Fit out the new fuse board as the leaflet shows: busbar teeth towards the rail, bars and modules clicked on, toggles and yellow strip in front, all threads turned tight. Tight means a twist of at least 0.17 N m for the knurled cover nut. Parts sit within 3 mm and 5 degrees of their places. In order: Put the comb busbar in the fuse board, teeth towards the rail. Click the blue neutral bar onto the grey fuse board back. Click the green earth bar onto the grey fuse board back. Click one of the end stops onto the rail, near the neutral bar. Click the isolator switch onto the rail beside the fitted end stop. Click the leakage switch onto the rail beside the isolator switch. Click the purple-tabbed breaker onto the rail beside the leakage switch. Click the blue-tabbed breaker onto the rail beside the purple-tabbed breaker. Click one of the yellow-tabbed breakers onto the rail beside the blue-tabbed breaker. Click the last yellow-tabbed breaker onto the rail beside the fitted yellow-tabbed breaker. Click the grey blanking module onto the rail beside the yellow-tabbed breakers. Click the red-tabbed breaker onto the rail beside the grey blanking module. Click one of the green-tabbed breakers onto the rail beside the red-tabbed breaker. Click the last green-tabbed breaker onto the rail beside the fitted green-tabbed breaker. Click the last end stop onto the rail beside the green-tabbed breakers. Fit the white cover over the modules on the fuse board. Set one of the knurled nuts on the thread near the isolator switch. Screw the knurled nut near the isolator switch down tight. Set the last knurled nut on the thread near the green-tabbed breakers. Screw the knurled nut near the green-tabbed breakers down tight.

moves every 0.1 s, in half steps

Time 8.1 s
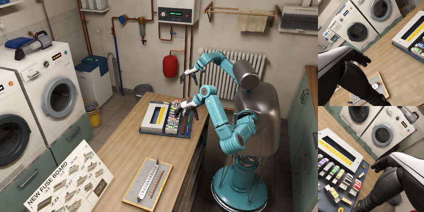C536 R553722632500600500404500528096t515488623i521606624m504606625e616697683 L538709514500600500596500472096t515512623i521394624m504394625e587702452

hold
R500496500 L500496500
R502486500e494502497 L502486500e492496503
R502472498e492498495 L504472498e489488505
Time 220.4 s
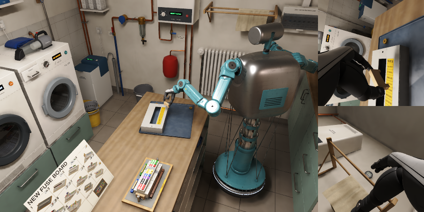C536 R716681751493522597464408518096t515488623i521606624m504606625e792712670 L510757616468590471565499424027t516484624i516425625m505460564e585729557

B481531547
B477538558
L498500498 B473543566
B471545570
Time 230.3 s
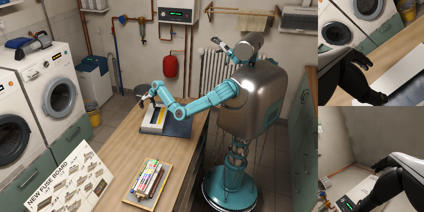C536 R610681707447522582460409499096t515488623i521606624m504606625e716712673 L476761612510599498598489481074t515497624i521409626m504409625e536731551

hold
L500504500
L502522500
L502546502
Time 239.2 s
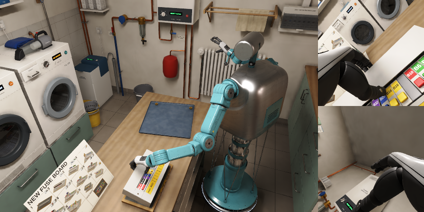C536 R610681707447522582460409499096t515488623i521606624m504606625e716712673 L471765467484598506590517459051t519486625i520420625m504420625e560731486

Lt501476496i500515498m500507499
Lt500499500i500501500m500501500
Lt500501500i500499500m500499500
L500502500t500501500i500498500m500498500
Lt500501500i500498500m500497500
Lt500502500i500497500m500497500
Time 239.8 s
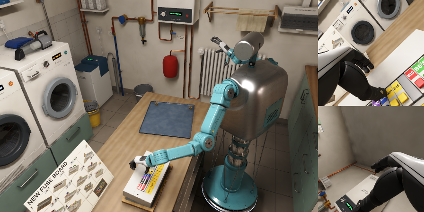C536 R610681707447522582460409499096t515488623i521606624m504606625e716712673 L471765467484598506590517459055t519488625i520417625m504418625e560731486

Lt498510499i500492500m500492500
Lt497511499
Lt496511499i500496500m500496500
Lt496507500i501501500m501500500
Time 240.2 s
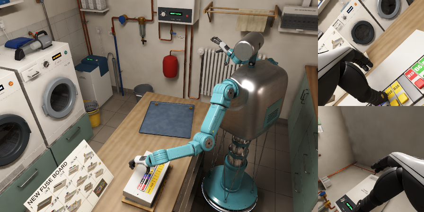C536 R610681707447522582460409499096t515488623i521606624m504606625e716712673 L471765467484598506590517459070t517496624i520411625m504411625e560731486

L500496500t496505500
L500482500t497503500
L500466500t499499500
L500454500t501496500
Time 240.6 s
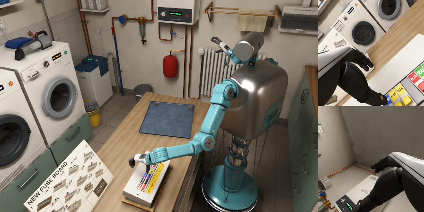C536 R610681707447522582460409499096t515488623i521606624m504606625e716712673 L471760467484598506590517459071t514498624i521412625m504412625e560731485

L500460500t501496500
Lt501497500
L500496500t501498500
hold
hold
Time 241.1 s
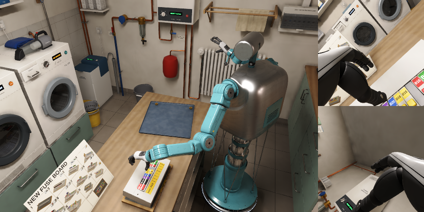C536 R610681707447522582460409499096t515488623i521606624m504606625e716712673 L471756467484598506590517459068t515495624i521412625m504412625e560729484

L519502510502502504500
L538502520501502506500
L557502530503500508500
L569502536505500511500
